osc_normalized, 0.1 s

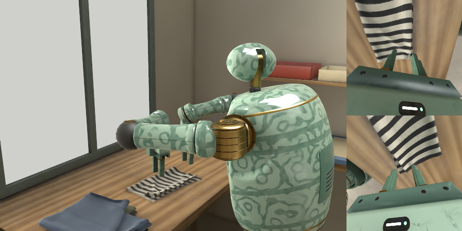R 478 -151 95, 0 0 -100, 90 -43 0, 40. L 508 28 97, -1 0 -100, -90 43 1, 40. Base. Camera -304 1156 685, 53 -81 -25, -84 -55 -1

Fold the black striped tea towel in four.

[0.002, 0.025, -0.007, -0.003, 0.000, -0.101, 0.28, 0.049, -0.049, -0.006, -0.003, 0.001, -0.108, 0.27, 0.000, 0.000, 0.000]
